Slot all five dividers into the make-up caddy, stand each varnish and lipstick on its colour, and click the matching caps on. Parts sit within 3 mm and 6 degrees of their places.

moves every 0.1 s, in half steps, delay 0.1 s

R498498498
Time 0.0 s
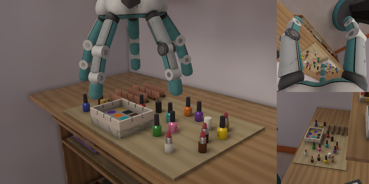C517 R497531358500600500441500580158t500410647i585472647m553573647r447573647l415472647e418404352

R498504498
R498514498e500516500
R498530498e498532500
R498542500e500542500
R500550500e506544501
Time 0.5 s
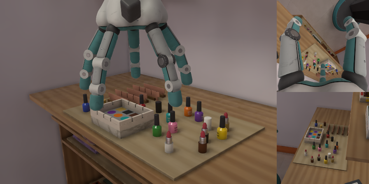C517 R497535358500600500441500580158t500410647i585472647m553573647r447573647l415472647e418408352

R500548498e506544499
R498540498e500540500
R498534498e498538500
R498536498e498538500
R498538498e498540500
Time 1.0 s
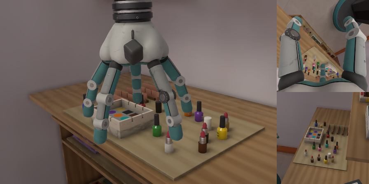C517 R497547358500600500441500580158t500410647i585472647m553573647r447573647l415472647e419420352

R498540498e500540500
R498536500e498538500
R498528500e494536499
R498512498e492526499
hold
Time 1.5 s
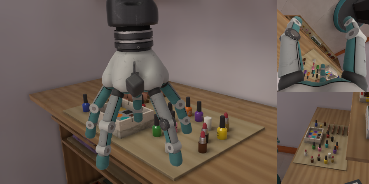C517 R497558358500600500441500580158t500410647i585472647m553573647r447573647l415472647e419430352

R500498498
hold
hold
hold
Ri503499499l497499499
Ri511497495l489497495
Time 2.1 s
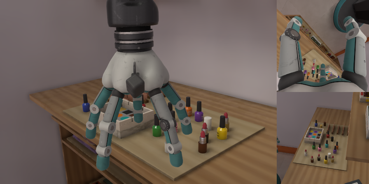C517 R497558358500600500441500580158t500410647i585472647m553573647r447573647l415472647e418432352

Ri514496493l486496493
Ri521493486l479493486
Ri517494488l483494488
Ri512496490l488496490
Ri507498494l493498494
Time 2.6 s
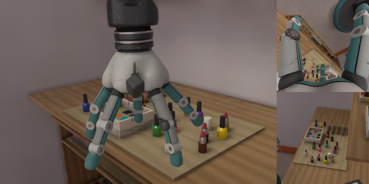C517 R497558358500600500441500580158t500410647i606465635m553573647r447573647l394465635e418432352

hold
Rt500501500
R492502515500506500500t500504500i502499498m498497500r502497500l498499498
R485506540500514500500t500507500m496494500r504494500
R477508566500524500500t500510500m494492500r506492500
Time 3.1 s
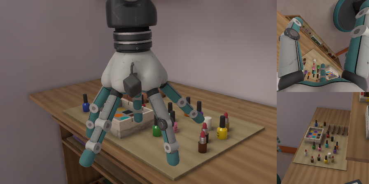C517 R496559361500600500443500582158t500413647i612464630m551571647r449571647l388464630e418432353

R472510585502532500500t500510500m494491500r506491500
R469512593502534500500t500508500m494491500r506491500
R467514596502536500500t500506500m494491500r506491500
R467514598502536502500t500505500m493491500r507491500
R467514596502536502500t500506500m493491500r507491500
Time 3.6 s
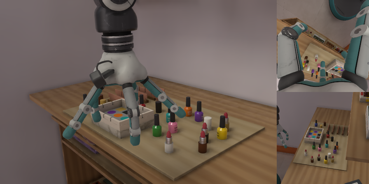C517 R488562385500600500471500596128t500426647i613463629m542557647r458557647l387463629e416431359

R467514596502536500500t500507500m493491500r507491500
R467514596504536499500t500508500m494491500r506491500
R469514595504536499500t500508500m493491500r507491500
R469514595502536500500t500508500m493491500r507491500
R469514595502536500500t500508500m493491500r507491500
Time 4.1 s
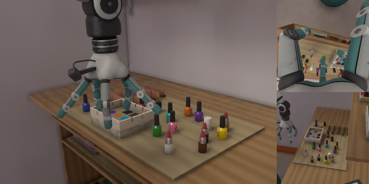C517 R479567412501600501506499600098t500437647i613463629m532544647r468544647l387463629e417434370

R467514596504536499500t500508500m493490500r507490500
R467514594504536499500t500509500m493490500r507490500
R469514593504536499500t500510500m493490500r507490500
R469516595502536502500t500511500m493490500r507490500
R469516595502536502500t500511500m493490500r507490500
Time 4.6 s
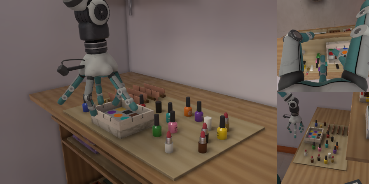C517 R470571440502600502539497592066t500451647i613463629m522530647r478530647l387463629e418438383

R469516593504536499500t500511499m493490499r507490499
R469518593504536497500t500511499m493490499r507490499
R469518593502534500500t500511500m493491500r507491500
R470520591502534500500t500511500m497496500r503496500
R474520576502530500500t500511500m497496500r503496500
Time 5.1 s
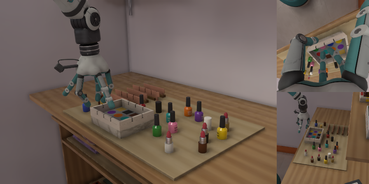C517 R461577467503600502568497573032t500468647i613463629m512516647r488516647l387463629e417447398

R480520557502524500500t500511500
R488512532502516500500t500501499m498497499r502497499
R495504511t500508495i498501501m494492495r506492495l502501501
R500498498t500502500i500500499m500500499r500500499l500500499
Ri501500499m501502501r499502501l499500499
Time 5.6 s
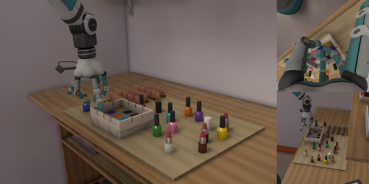C517 R458581478504600502579496562014t500481644i611464631m508510645r492510645l389464631e417454407

hold
Rt500501499m500499500r500499500
Rt500510495i500500499m495492496r505492496l500500499
R499496496t500501500i502499498m501500500r500501500l498499498
Rt500501500m499499499r501499499
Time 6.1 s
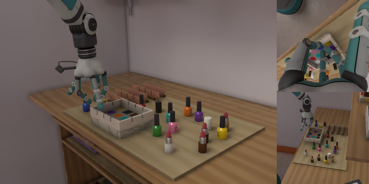C517 R458581478504600502578496562014t500483645i610464632m508511645r492511645l390464632e417454407

Rt500496503i505498495m503505502r497505502l495498495
R499498496t500499502
Ri503499497l497499497
Rr499501501 B501501500
B506504500
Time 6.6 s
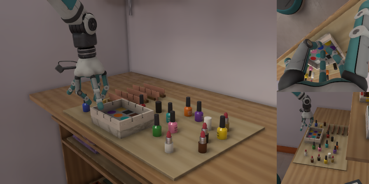C517 R458580478504600502578496562018t500483647i611464631m510514646r490514646l389464631e417454406

B514509500
R502500500 B522515500
B530520500
B537524500
B542527500
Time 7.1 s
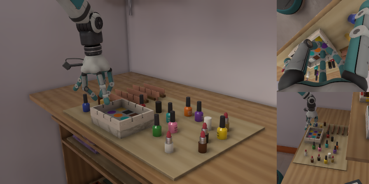C517 R461580488504600503578496562018t500483647i611464630m510514646r490514647l389464630e421454417

B545530500
B546531500
B546531500
B545530500
B542528500
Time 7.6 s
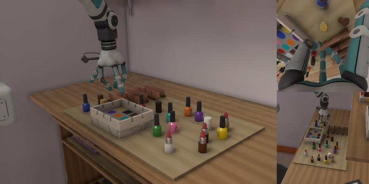C517 R473580519504600502578496562018t500483647i611464630m510514646r490514647l389464630e431454445

B538525500
B532521500
B524516500
B516510500
B507505500
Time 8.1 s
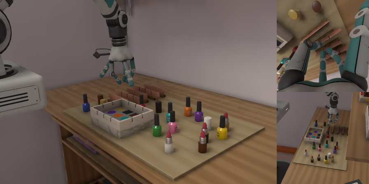C517 R480580539503600502578496562018t500483647i611464630m510514646r490514647l389464630e439453466

hold
hold
hold
hold
hold
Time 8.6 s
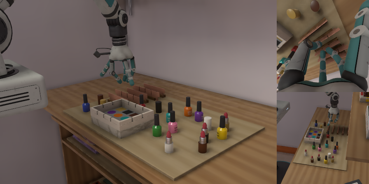C517 R480580539504600502578496562018t500483647i611464630m510514646r490514647l389464630e439453468

hold
hold
R500502498
R500512500
R500524500
R500532500
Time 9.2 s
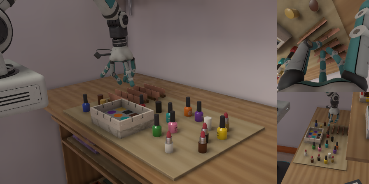C517 R480582540503600502578496562018t500483647i611464630m510514646r490514647l389464630e440454469

R500538498
R500540498
R499536496
R499528496
R499516496
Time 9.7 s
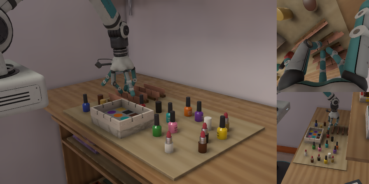C517 R480591540503600502578496562018t500483647i611464630m510514646r490514647l389464630e442460473

hold
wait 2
Rt500504500i501500499m498498500r502497500l499500499
Rt500505500m497497500r503496500
Rt500505500m497496500r503496500
Rt500506500m497496500r503495500
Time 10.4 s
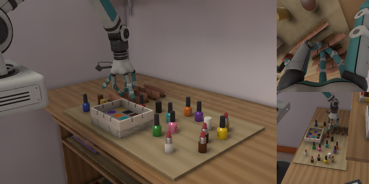C517 R480595540504600502578496562014t500486647i611464631m509513646r491512647l389464631e442461474

Rt500505500m497496500r503495500
Rt500506500m497496500r504495500
Rt500505500m496496500r505495502
Rt500501499m495494501r502499498
Rt500504497m497497497r504494495
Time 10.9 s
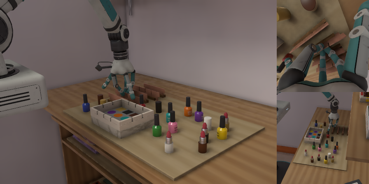C517 R480594540504600502578496562004t500492648i610464632m507509648r493508650l390464632e442461474

Rt500508495i499500500m496495494r506493492l501500500
R499484496t500509495i496501504m495495494r506493494l504501504
R499458496i494502505m495495495l506502505
R500430486i495502504l505502504
R500410472t500507496i495502504l505502504
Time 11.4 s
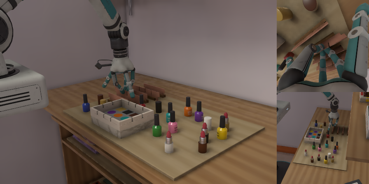C517 R480591540504600502578496562002t500493647i606465636m507508647r494508648l394465635e441459473

R499410450i495502504l505502504
R500424427498500498500
R499446409
R500466397
R501486391496500501500
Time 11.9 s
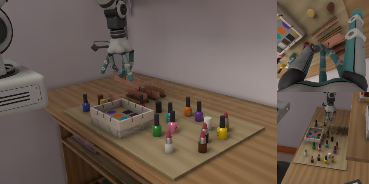C517 R481570525505600502578495562002t500493647i600468640m507508647r494508648l400468640e436443456

R501500391
R501510393
R501520393498502498500
R499526407
R498530432498500498500
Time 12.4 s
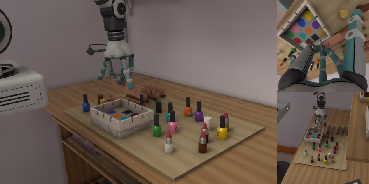C517 R481571495505600501579496562002t500493647i599468641m507508647r494508648l401468640e433434442

R500524458
R499512480
hold
hold
hold
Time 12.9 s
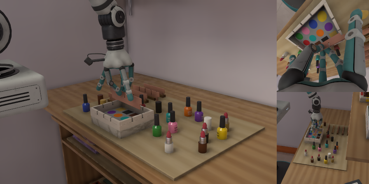C517 R481576485506600500578496562002t500493647i599468641m507508647r494508648l401468640e434434439

R500502498498498500500
R500508498496498501500
R500512498
R500516498
R499518496
